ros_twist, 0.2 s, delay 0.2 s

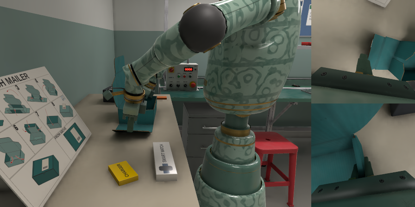R 457 -191 19, 45 -2 -89, -4 -100 1, 9. L 442 205 57, 14 -26 -96, -3 -97 26, 0. Base. Camera 334 938 361, 2 -96 -28, -100 -3 1

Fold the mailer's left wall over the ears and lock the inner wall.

right_twist: {linear: {x: 0.000, y: 0.000, z: 0.000}, angular: {x: 0.00, y: 0.00, z: 0.00}}
right_gripper: {position: 0.000}
left_twist: {linear: {x: 0.011, y: -0.015, z: -0.081}, angular: {x: 0.00, y: 0.00, z: 0.00}}
left_gripper: {position: 0.000}
cmd_vel: {linear: {x: 0.000, y: 0.000}, angular: {z: 0.00}}
